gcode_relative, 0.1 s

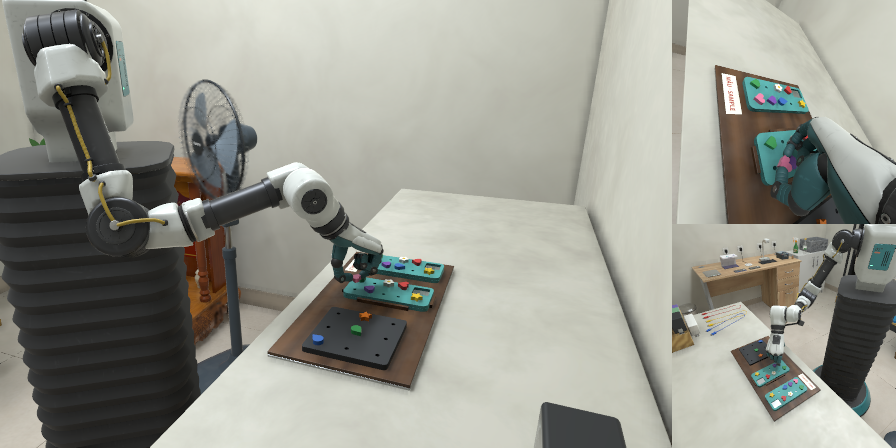R 491 -342 38, 1 0 -100, 97 23 1, 7, tips 18 31 106, 18 62 108, 6 45 63, -10 42 56, -22 42 51. Base. Camera 244 -1144 452, 23 91 -33, 97 -25 0

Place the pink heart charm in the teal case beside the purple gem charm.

G91 G1 X0.0 Y0.2 Z-2.9 A0.0 B0.0 C0.3 S0.0
M100 (thumb) -0.1 -1.0 0.0
M100 (index) 0.5 0.9 0.2
M100 (middle) 0.0 -0.6 1.8
M100 (ring) 0.0 -0.9 1.0
M100 (little) 0.3 -0.2 1.8
